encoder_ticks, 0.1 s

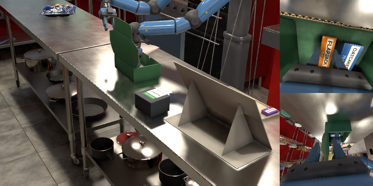R joints 23 37 75 50 -110 -93, 634 -273 1166, 18 70 -69, -98 9 -17, 43. L joints -26 42 47 1 -89 21, 602 -46 992, -1 0 -100, 9 100 -1, 39. Torso joints 845. Base. Camera 1586 1641 1801, -46 -77 -44, -86 52 0
2304,2464,2900,2612,794,992,43,1747,2521,2579,2054,1039,2289,39,845,0,0,2048

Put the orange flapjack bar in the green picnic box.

2304,2464,2900,2612,794,992,43,1747,2518,2586,2054,1037,2290,49,845,0,0,2048
